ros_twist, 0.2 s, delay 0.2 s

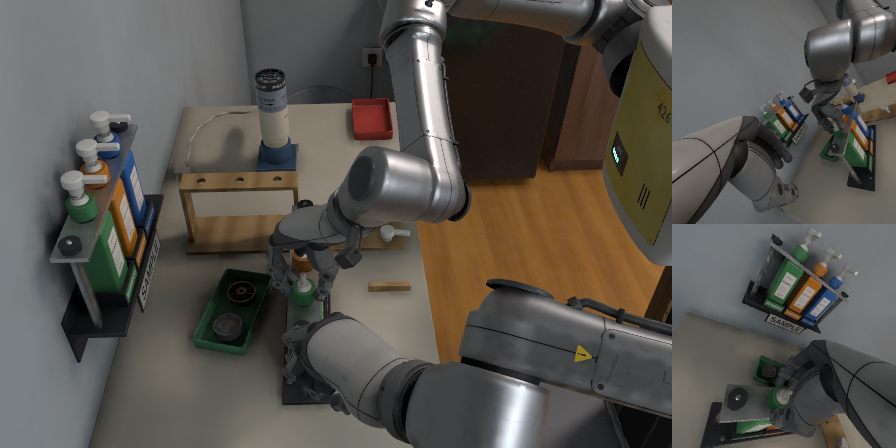R 618 169 966, 1 0 -100, 87 -49 1, 27, tips 15 28 134, 27 71 135, 7 71 135, -11 46 61. L 588 394 1063, 30 -30 -91, -64 64 -42, 30, tips 15 -28 134, 26 -73 135, 7 -74 135, -11 -43 71. Base. Camera 575 807 1638, 0 -75 -66, -100 2 -2

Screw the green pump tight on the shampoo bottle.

right_twist: {linear: {x: 0.004, y: -0.001, z: 0.000}, angular: {x: 0.01, y: -0.01, z: 1.77}}
right_gripper: {position: 0.032}
right_thumb: {thumb_x: -0.004, thumb_y: -0.019, thumb_z: 0.001}
right_index: {index_x: 0.002, index_y: 0.017, index_z: 0.001}
right_middle: {middle_x: 0.000, middle_y: 0.019, middle_z: 0.001}
right_ring: {ring_x: 0.000, ring_y: 0.000, ring_z: 0.000}
left_twist: {linear: {x: 0.000, y: 0.000, z: 0.000}, angular: {x: 0.00, y: 0.00, z: 0.00}}
left_gripper: {position: 0.030}
left_thumb: {thumb_x: 0.000, thumb_y: 0.000, thumb_z: 0.000}
left_index: {index_x: 0.000, index_y: 0.000, index_z: 0.000}
left_middle: {middle_x: 0.000, middle_y: 0.000, middle_z: 0.000}
left_ring: {ring_x: 0.000, ring_y: 0.000, ring_z: 0.000}
cmd_vel: {linear: {x: 0.000, y: 0.000}, angular: {z: 0.00}}
